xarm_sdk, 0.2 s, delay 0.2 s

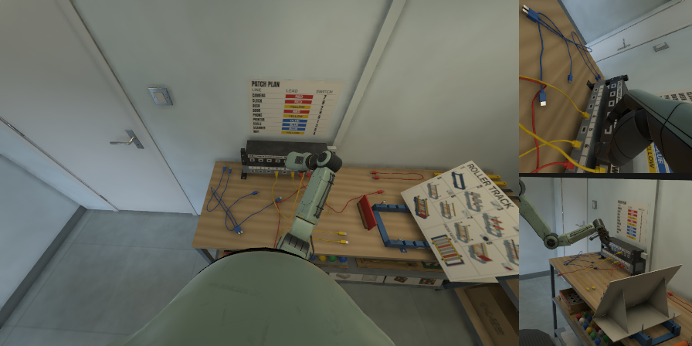R 708 -152 193, 51 -17 -84, 32 95 1, 17, tips 19 31 148, 20 82 150, 8 52 89, -13 48 79. Base. Head 2 51. Camera 106 3 888, 63 3 -78, 4 -100 0
arm.set_servo_cartesian([707.7, -151.8, 193.0, 179.6, 32.6, 160.9])
arm.set_gripper_position(125)
arm.move_thumb(19.3, 31.1, 148.4)
arm.move_index(19.9, 82.2, 150.4)
arm.move_middle(7.7, 52.2, 88.9)
arm.move_ring(-13.4, 48.3, 79.5)
base.move(0.0, 0.0, 0.0)
head.move(2.4, 51.0)

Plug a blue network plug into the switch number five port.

arm.set_servo_cartesian([663.4, -108.0, 160.5, 181.8, 36.2, 145.9])
arm.set_gripper_position(126)
arm.move_thumb(19.4, 30.9, 148.5)
arm.move_index(19.8, 81.8, 150.4)
arm.move_middle(7.5, 52.5, 89.3)
arm.move_ring(-13.4, 48.4, 79.2)
base.move(0.1, 0.0, 0.0)
